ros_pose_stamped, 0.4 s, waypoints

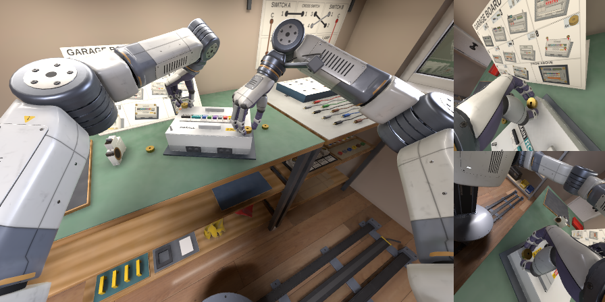R 509 -79 98, 0 0 -100, -48 88 0, 28, tips 15 25 125, 24 68 125, 7 68 125, -10 40 66, -22 39 59. L 686 136 98, 0 0 -100, -35 -94 0, 27, tips 15 -26 125, 24 -68 125, 6 -68 126, -10 -40 66, -21 -39 59. Base. Head -2 41. Camera 135 -3 338, 75 -3 -66, -4 -100 0
right_pose: {position: {x: 0.5091, y: -0.0793, z: 0.0983}, orientation: {x: -0.247, y: 0.969, z: 0.000, w: 0.001}}
right_gripper: {position: 0.0276}
right_thumb: {thumb_x: 0.0151, thumb_y: 0.0252, thumb_z: 0.1247}
right_index: {index_x: 0.0237, index_y: 0.0680, index_z: 0.1251}
right_middle: {middle_x: 0.0067, middle_y: 0.0677, middle_z: 0.1252}
right_ring: {ring_x: -0.0102, ring_y: 0.0405, ring_z: 0.0658}
right_little: {little_x: -0.0217, little_y: 0.0392, little_z: 0.0593}
left_pose: {position: {x: 0.6858, y: 0.1359, z: 0.0981}, orientation: {x: 0.984, y: -0.179, z: 0.000, w: 0.000}}
left_gripper: {position: 0.0270}
left_thumb: {thumb_x: 0.0154, thumb_y: -0.0260, thumb_z: 0.1246}
left_index: {index_x: 0.0236, index_y: -0.0677, index_z: 0.1250}
left_middle: {middle_x: 0.0058, middle_y: -0.0683, middle_z: 0.1257}
left_ring: {ring_x: -0.0096, ring_y: -0.0402, ring_z: 0.0662}
left_little: {little_x: -0.0215, little_y: -0.0394, little_z: 0.0591}
base: {forward: 0.0000, left: 0.0000, turn_left: 0.000}
head: {pan: -0.036, tilt: 0.720}

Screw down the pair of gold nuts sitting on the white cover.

right_pose: {position: {x: 0.5096, y: -0.0788, z: 0.0985}, orientation: {x: -0.234, y: 0.972, z: 0.000, w: 0.001}}
right_gripper: {position: 0.0174}
right_thumb: {thumb_x: 0.0151, thumb_y: 0.0321, thumb_z: 0.1247}
right_index: {index_x: 0.0237, index_y: 0.0640, index_z: 0.1251}
right_middle: {middle_x: 0.0067, middle_y: 0.0650, middle_z: 0.1253}
right_ring: {ring_x: -0.0103, ring_y: 0.0405, ring_z: 0.0654}
right_little: {little_x: -0.0214, little_y: 0.0392, little_z: 0.0594}
left_pose: {position: {x: 0.6858, y: 0.1359, z: 0.0981}, orientation: {x: 0.981, y: -0.194, z: 0.000, w: 0.000}}
left_gripper: {position: 0.0055}
left_thumb: {thumb_x: 0.0154, thumb_y: -0.0320, thumb_z: 0.1246}
left_index: {index_x: 0.0236, index_y: -0.0622, index_z: 0.1253}
left_middle: {middle_x: 0.0058, middle_y: -0.0613, middle_z: 0.1257}
left_ring: {ring_x: -0.0096, ring_y: -0.0402, ring_z: 0.0663}
left_little: {little_x: -0.0213, little_y: -0.0394, little_z: 0.0592}
